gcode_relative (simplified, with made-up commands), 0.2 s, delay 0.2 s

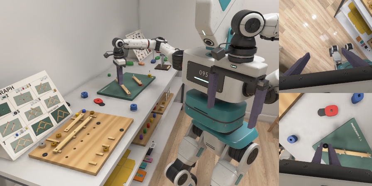R 245 -589 898, 1 0 -100, -22 -98 -1, 20. L 349 268 1107, 0 0 -100, 0 -100 0, 128. Base. Camera 884 574 1442, -51 -75 -43, -82 57 -2

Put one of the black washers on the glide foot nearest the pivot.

T1 G91 G1 X-30.8 Y-36.1 Z-15.2 A0.0 B0.0 C0.0 S0.0
